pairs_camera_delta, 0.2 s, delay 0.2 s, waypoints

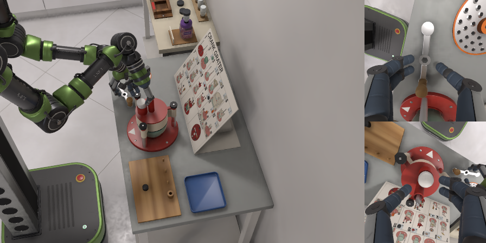R -152 -92 1702, -1 58 82, -69 -60 41, 50, tips 0 -34 145, 12 33 146, -12 33 146. L -248 -137 1963, -6 60 80, 89 -33 32, 39, tips 0 29 145, 12 -28 146, -12 -28 147. Base. Camera 1570, 2 -58 -82

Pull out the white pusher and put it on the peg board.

R: position x=-1 y=+7 z=+9 rotation rx=+0.3 ry=-0.1 rz=-0.1 grip=-1 thumb thumb_x=+0 thumb_y=+2 thumb_z=+0 index index_x=+0 index_y=-2 index_z=+0 middle middle_x=+0 middle_y=-2 middle_z=+0 | L: position x=+0 y=+1 z=+0 grip=+1 thumb thumb_x=+0 thumb_y=+0 thumb_z=+0 index index_x=+0 index_y=+0 index_z=+0 middle middle_x=+0 middle_y=+0 middle_z=+0 | base forward=+0 left=+0 turn_left=+0.0
